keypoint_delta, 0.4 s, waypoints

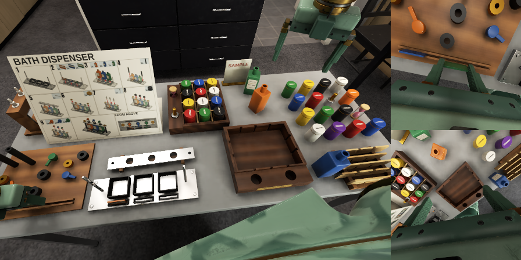R 264 277 403, 0 100 0, 92 0 -39, 110. L -459 530 121, -2 99 14, 99 0 14, 49. Base. Head -22 55. Camera 587, 0 82 57, 100 0 0

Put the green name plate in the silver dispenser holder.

R500500500 L641480509489501498511501502 B500500500
